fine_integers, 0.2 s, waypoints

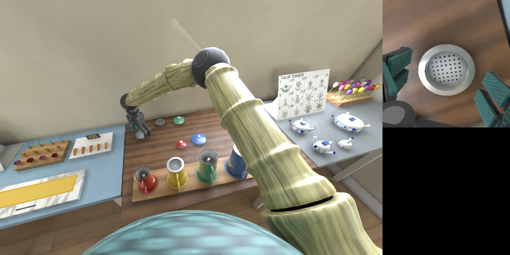R 749 292 831, 0 0 -100, 49 87 0, 102. Base. Camera 131 -3 1489, 70 -2 -71, -3 -100 0
74853,29223,83114,8013,30355,-50,10200,0,0,0

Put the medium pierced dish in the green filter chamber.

74772,29225,82289,8151,30318,-48,10191,-3,0,-3
